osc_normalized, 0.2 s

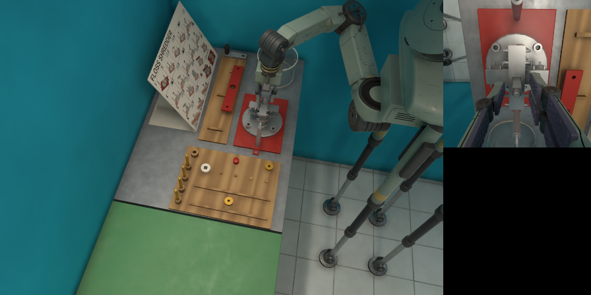R 569 -65 960, 0 0 -100, 100 0 0, 34. Base. Camera 534 832 2009, 11 -52 -84, -98 -21 0

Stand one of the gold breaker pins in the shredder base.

[0.030, 0.038, 0.191, 0.000, 0.000, 0.000, 0.43, 0.000, 0.000, 0.000]
